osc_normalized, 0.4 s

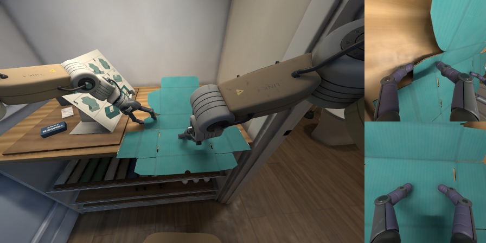R 482 -40 18, 58 5 -81, 9 -100 0, 55, tips 0 -36 146, 0 36 146. L 576 172 34, 27 -50 -82, -6 -86 50, 45, tips 0 31 146, 0 -30 146. Base. Head 1 40. Camera 123 3 414, 76 1 -65, 2 -100 0

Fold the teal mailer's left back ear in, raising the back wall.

[-0.001, -0.002, 0.000, 0.000, 0.000, 0.000, 0.04, 0.000, 0.000, 0.000, 0.000, 0.000, 0.000, 0.007, -0.058, -0.003, 0.000, 0.000, 0.000, 0.29, 0.000, 0.000, 0.000, 0.000, 0.000, 0.000, 0.000, 0.000, 0.000, 0.000, 0.000]
